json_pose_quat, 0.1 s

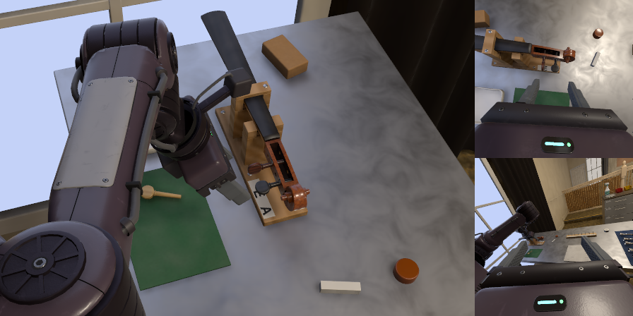R 412 -38 390, 22 97 -8, 95 -23 -23, 110. L 265 617 125, 27 42 -87, 83 -55 0, 58. Camera 537 186 832, -32 52 -80, 81 58 6
{"right": {"position": [0.412, -0.038, 0.390], "rotation": [0.480, -0.624, -0.392, -0.476], "gripper": 0.110}, "left": {"position": [0.265, 0.617, 0.125], "rotation": [0.122, -0.852, -0.456, -0.226], "gripper": 0.058}}

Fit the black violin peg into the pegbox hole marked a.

{"right": {"position": [0.412, -0.039, 0.390], "rotation": [0.480, -0.623, -0.392, -0.477]}, "left": {"position": [0.255, 0.603, 0.142], "rotation": [0.106, -0.859, -0.460, -0.198], "gripper": 0.070}}
